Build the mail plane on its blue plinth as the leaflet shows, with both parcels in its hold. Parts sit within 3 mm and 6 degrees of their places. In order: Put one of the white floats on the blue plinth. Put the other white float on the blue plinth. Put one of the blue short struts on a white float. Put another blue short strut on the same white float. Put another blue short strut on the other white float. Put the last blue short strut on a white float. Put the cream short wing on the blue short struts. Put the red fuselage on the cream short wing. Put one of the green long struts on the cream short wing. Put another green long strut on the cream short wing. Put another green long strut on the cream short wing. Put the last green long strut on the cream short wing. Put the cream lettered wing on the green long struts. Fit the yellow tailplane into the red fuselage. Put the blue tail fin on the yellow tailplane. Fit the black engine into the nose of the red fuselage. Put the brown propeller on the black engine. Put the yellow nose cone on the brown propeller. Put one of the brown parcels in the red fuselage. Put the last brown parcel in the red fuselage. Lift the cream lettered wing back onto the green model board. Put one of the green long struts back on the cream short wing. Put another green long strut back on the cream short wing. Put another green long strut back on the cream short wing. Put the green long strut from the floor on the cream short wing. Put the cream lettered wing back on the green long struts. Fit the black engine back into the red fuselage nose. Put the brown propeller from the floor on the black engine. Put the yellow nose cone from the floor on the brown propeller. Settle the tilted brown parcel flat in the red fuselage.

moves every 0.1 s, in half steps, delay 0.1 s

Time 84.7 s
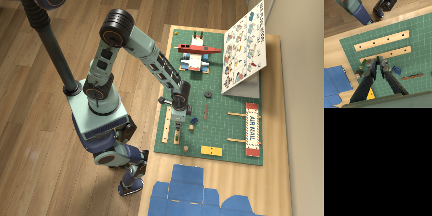C560 R510808409500600499515501599011e458669423

R501476502500500500504
R506464517
R514462543
R526464573500500500500
R533466597
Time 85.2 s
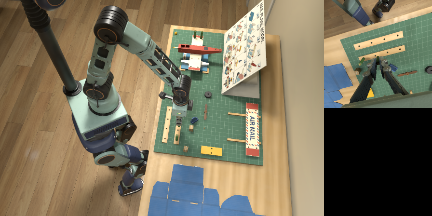C560 R512801413500600499515501599011e453667426

R538470613
R540474616
R538476617
R538478617
R538478617
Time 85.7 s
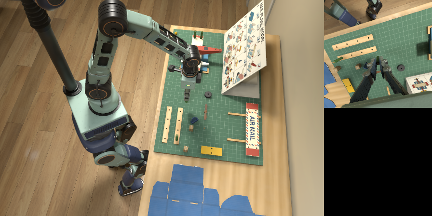C560 R522793442500600499515501599011e455667433

R539482614
R539482619
R538486617
R536490609
R533498597503500498500
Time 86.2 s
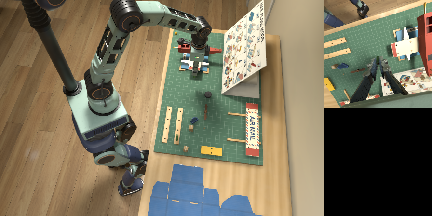C560 R534787478500600499515501599011e467674446

R525510572
R514520538502500499500
R507520515
R502510503
hold
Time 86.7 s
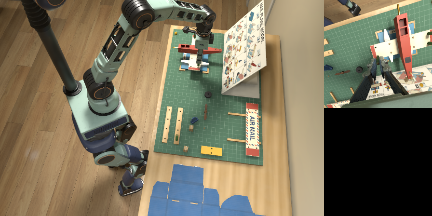C560 R538790492501600500515500599011e473679451

R499500498
hold
hold
hold
R500502500
R499504498
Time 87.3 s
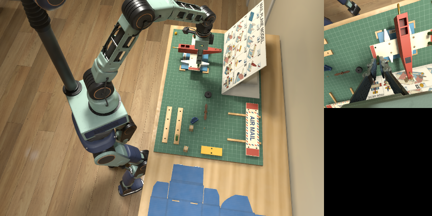C560 R538791491501600500515500599011e472678451

R497508499
R500510500
R500510500
R500510500
hold
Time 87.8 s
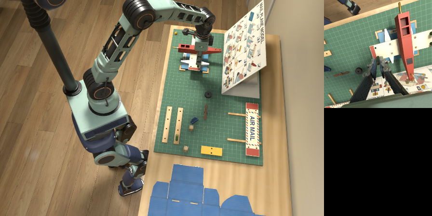C560 R538793491501600500515500599011e473679451

hold
hold
R500500500500500500513
hold
hold
hold
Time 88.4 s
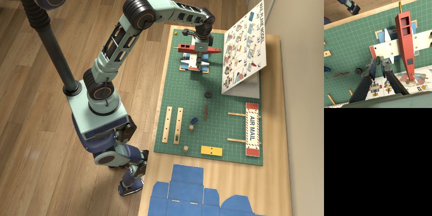C560 R538793491501600500515500599021e473679452

R500498500
R500484500
R499468498
R499462494
R495462484500500500508
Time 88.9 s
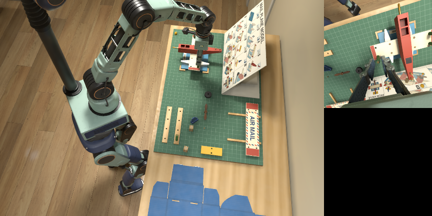C560 R538790491501600500515500599024e472678451

R486472457
R478484429
R471494405
R469502395
R467506387
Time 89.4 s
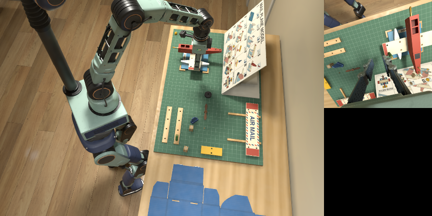C560 R533784477501600500515500599032e463672443

R466506390
R467508391
R466510390
R466510390
R465512388
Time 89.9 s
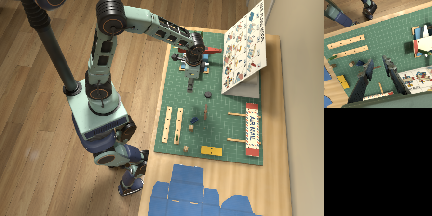C560 R523786443501600500515499599032e450666432

R466512390
R469512390
R468516389
R468518393
R469522399
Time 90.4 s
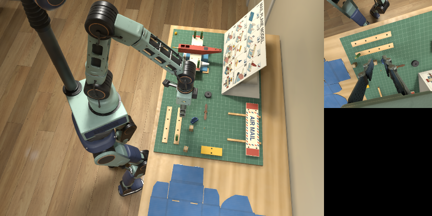C560 R514789415501600501515499599032e446665427

R474526415
R484528447
R492526475
R497518490
hold
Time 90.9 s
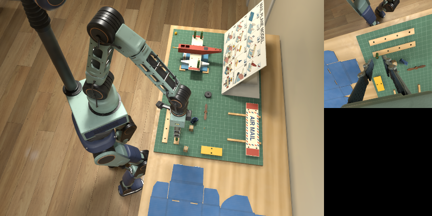C560 R508796396501600500515500599032e450666423

hold
hold
hold
R502518499
R502536499
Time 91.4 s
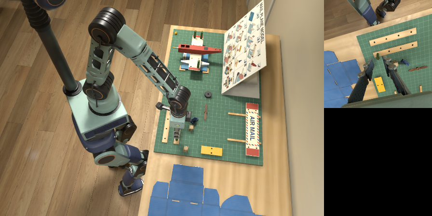C560 R508797396501600500515500599032e452667422

R502540499
R500534500
R498528501
R500520500500500500476
R500510500
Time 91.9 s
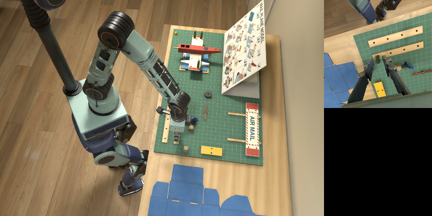C560 R508807396500600500515500599032e459669420

hold
hold
hold
hold
R500498500
R501484502500500500496
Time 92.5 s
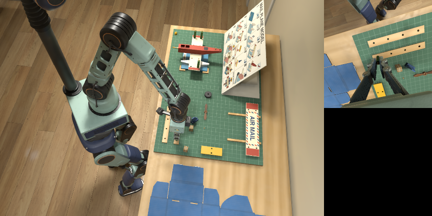C560 R508808396500600500515500599011e459669420

R501470506500500500504
R506464529
R512464558
R518468587
R523470608
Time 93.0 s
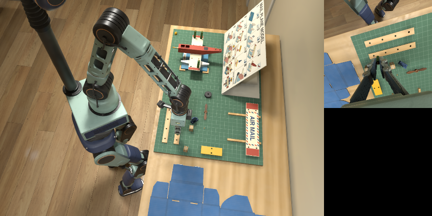C560 R510799405501600500515500599011e451666426

R526474615
R524478617
R524480621
R525482618
R526482620
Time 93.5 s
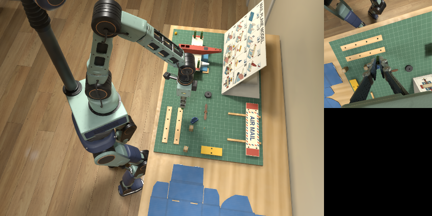C560 R517793433501600499515501599011e450666432

R525482618
R526484615
R525486618e533514527
R526488620
R526490615
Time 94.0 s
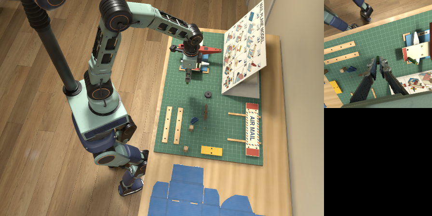C560 R524788470500600499515501599011e459670442

R521496604
R517504586
R512516554
R507522526
R504516507
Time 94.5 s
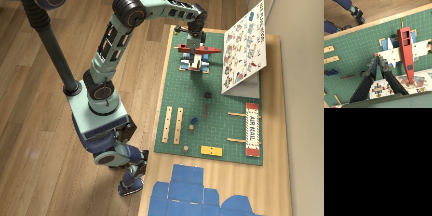C560 R529789492500600499515501599011e466675450

hold
hold
hold
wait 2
R497502499
R497508499
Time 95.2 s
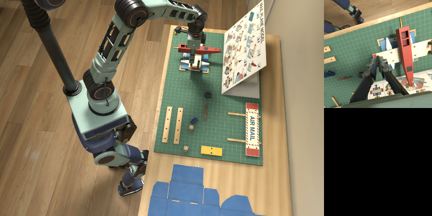C560 R529791493501600500515500599011e467675451

R500510500
R500512500500502500500
R500510500
R500506500
hold
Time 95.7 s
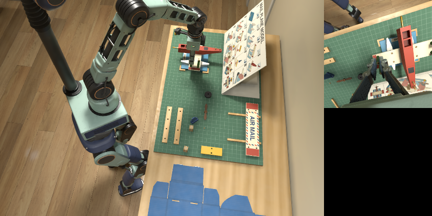C560 R529793493501600500516500599011e468676451

hold
hold
R500500500500500500513
hold
hold
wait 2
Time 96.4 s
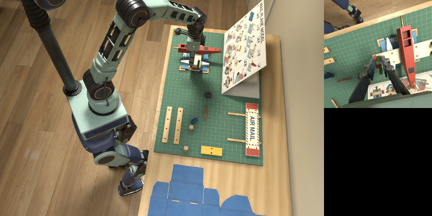C560 R529793493501600500516500599024e468676451

hold
R500492500
R500474500
R504460495500498500500
R510454489
R528464469500492500540
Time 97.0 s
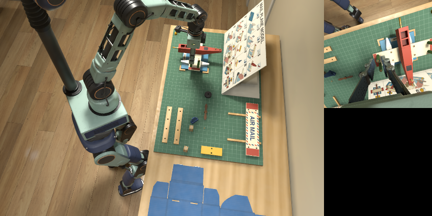C560 R530788492501600500515500599024e466675450

R552482443500478500540
R573500423500464500540
R581514414500452500540
R582520408500444500531
R583524405500442500500
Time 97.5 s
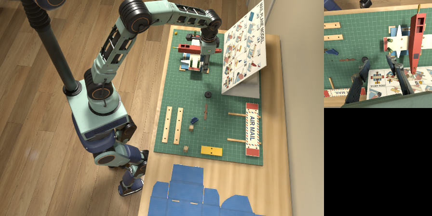C560 R544784476501600500490500599063e472676444

R583526405499442498500
R581528406499442498500
R578528408499442498500
R578530406499442498500
R578530406499442498500
